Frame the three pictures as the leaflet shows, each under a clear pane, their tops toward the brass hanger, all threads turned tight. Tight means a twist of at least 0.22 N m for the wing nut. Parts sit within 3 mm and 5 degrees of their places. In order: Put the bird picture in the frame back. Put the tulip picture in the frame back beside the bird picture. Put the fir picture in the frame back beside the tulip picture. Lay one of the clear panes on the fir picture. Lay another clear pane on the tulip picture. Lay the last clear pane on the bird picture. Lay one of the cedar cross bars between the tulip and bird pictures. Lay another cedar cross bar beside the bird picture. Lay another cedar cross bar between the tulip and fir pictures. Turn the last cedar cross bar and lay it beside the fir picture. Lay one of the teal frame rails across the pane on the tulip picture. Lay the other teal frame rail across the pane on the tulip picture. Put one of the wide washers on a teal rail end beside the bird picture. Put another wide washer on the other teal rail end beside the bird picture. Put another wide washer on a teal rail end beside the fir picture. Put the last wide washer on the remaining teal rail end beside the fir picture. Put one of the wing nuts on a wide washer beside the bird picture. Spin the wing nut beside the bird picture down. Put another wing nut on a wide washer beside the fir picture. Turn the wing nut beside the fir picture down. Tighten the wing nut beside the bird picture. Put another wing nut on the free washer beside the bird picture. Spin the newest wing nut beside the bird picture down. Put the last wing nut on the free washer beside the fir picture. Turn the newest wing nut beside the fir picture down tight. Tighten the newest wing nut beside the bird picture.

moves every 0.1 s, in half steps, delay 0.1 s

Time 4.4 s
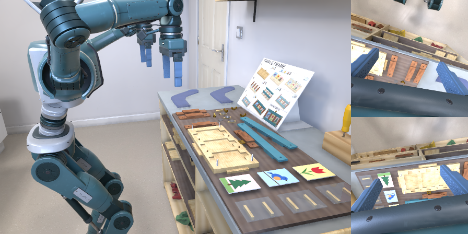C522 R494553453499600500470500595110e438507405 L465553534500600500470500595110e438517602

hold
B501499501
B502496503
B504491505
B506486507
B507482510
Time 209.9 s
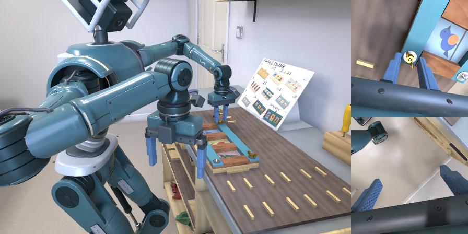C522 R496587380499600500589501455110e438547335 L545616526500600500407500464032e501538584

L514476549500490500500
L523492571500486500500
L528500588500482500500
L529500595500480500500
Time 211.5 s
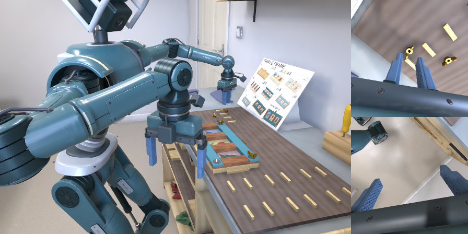C522 R496587380499600500589501455110e438547335 L562619584500600501430500429026e490545593

hold
hold
L500512500e503496497
L501526501
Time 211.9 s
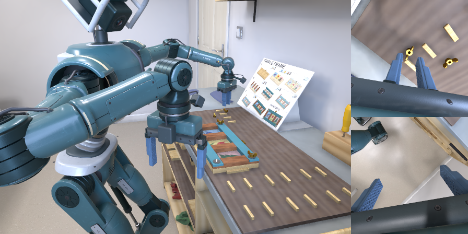C522 R496587380499600500589501455110e438547335 L562619584500600501429501429026e490544593

L503534500
L500536500
L500530500
L500520500
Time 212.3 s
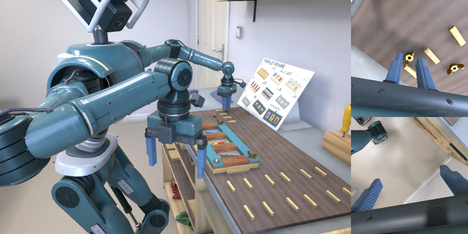C522 R496587380499600500589501455110e438547335 L562627584500600501429500429026e492546591

L500510500
hold
hold
L500500500500500500482
hold
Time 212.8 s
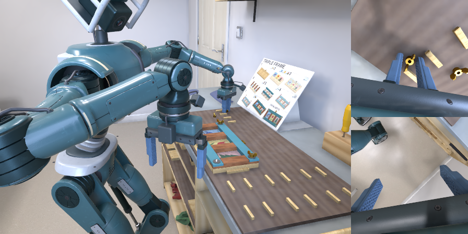C522 R496587380499600500589501455110e438547335 L562629584500600501429501429026e492547591

hold
hold
hold
hold
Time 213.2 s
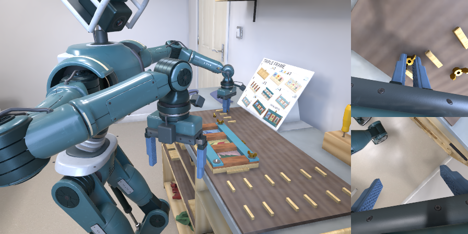C522 R496587380499600500589501455110e438547335 L562629584500600501429501429014e492547591

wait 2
L500486500
L499466499
L495440491
L487426482
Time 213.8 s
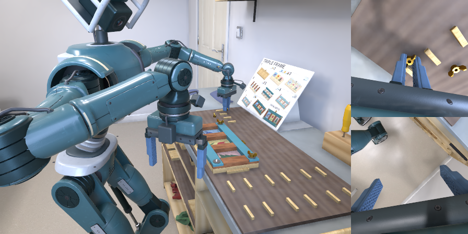C522 R496587380499600500589501455110e438547335 L562624584500600501429501429014e490545593

L476438468
L466462456
L460482450
L459494445499500501500
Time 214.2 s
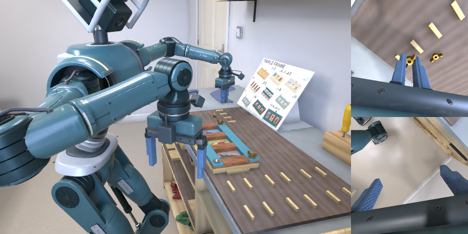C522 R496587380499600500589501455110e438547335 L556612576501600502430502429014e484543596

L459500445
L459502445e488496505
L459502445
L459500445
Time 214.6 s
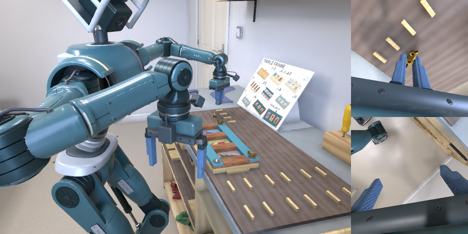C522 R496586380499600500589501455110e438547335 L548611564501600501430501429014e481543597

L456500445
L458500444
L459502445
L459502445
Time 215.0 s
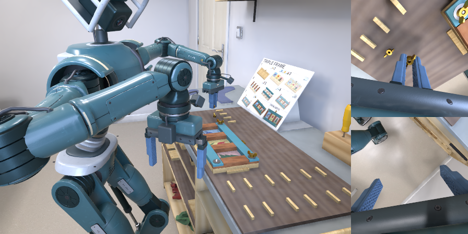C522 R496587380499600500589501455110e438547335 L538611552501600501430501429014e480543598

L459500445
L459500445
L459500445e518488490
L458500444
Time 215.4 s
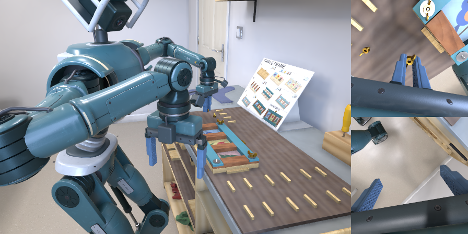C522 R496587380499600500589501455110e438547335 L529612539501600501430501429014e483542596

L459500445
L458500447
L459500445
L460500447
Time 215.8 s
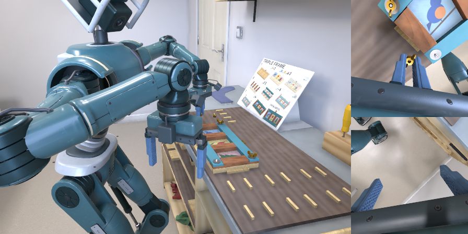C522 R496587380499600500589501455110e438547335 L520612527501600501430501429014e489540593

L467500457
L475500469
L488500484
hold
